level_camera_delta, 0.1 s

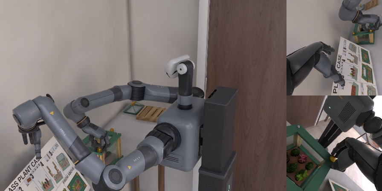R -224 845 1377, 0 100 0, 97 0 -22, 24, tips 17 26 123, 25 65 124, 6 66 125, -13 40 66. L -422 682 1122, 0 100 1, 37 1 -93, 96, tips 17 13 122, 29 -106 123, 6 -107 125, -18 -107 121. Camera 1015, -1 39 92, 100 3 0

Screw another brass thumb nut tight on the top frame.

R500501500500500500494t500504500i500501500m500495500r500500499 L500500500500500500500
